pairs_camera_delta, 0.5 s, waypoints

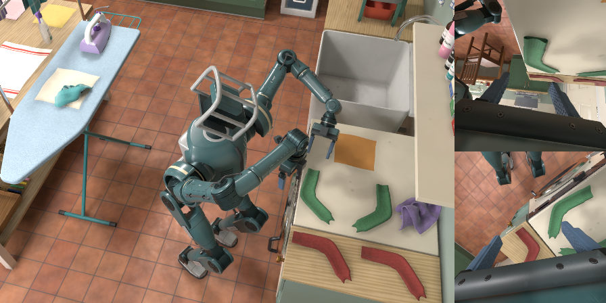R 233 89 1647, 0 61 79, 61 -62 49, 110. L 388 8 1899, -31 95 4, 90 30 -32, 74. Base. Camera 2458, 0 -61 -79

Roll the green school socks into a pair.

R: position x=+0 y=+0 z=+0 | L: position x=-5 y=+75 z=+48 rotation rx=-1.3 ry=-8.1 rz=-2.6 | base forward=+0 left=+0 turn_left=+0.0
